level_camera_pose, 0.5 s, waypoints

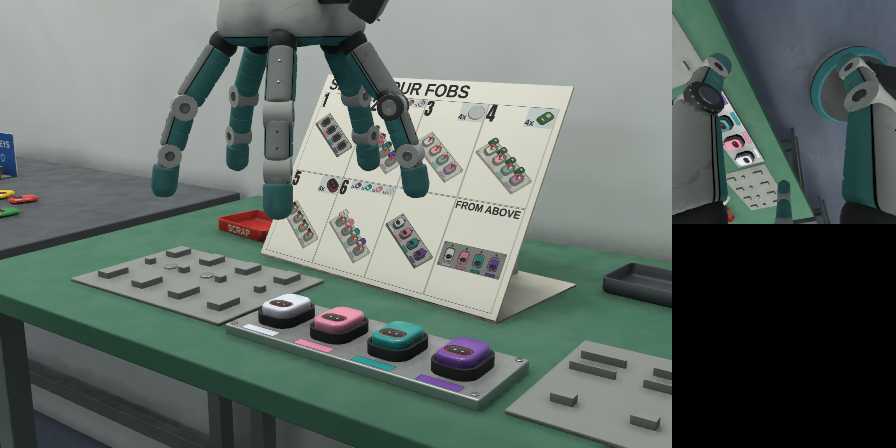R -32 100 556, 0 100 0, -93 0 36, 158, tips 0 -90 147, 85 -28 147, 53 73 147, -53 73 147, -85 -28 147. Base. Camera 1138, 0 24 97, 100 1 0
R492525389500600500407500536158t500500500i500500500m500500500r500500500l500500500 B500500500

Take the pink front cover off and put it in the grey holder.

R492525390 B589500499
